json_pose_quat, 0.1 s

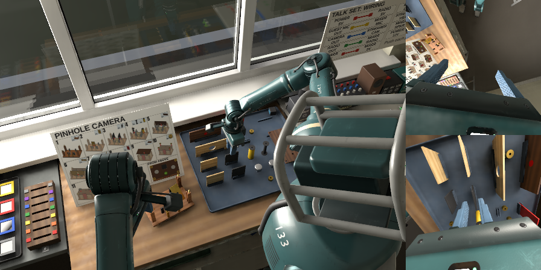R 329 -450 104, 1 0 -100, 59 -81 1, 24. L 390 146 567, 0 0 -100, 0 100 0, 110. Base. Camera 171 393 1226, 19 -60 -77, -96 -28 -2
{"right": {"position": [0.329, -0.450, 0.104], "rotation": [0.001, 0.950, 0.312, 0.007], "gripper": 0.024}, "left": {"position": [0.390, 0.146, 0.567], "rotation": [0.001, -0.001, 1.000, 0.000], "gripper": 0.110}, "base": [0.000, 0.000, 0.000]}

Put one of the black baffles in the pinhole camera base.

{"right": {"position": [0.325, -0.456, 0.101], "rotation": [0.002, 0.950, 0.311, 0.006]}, "left": {"position": [0.390, 0.147, 0.566]}}
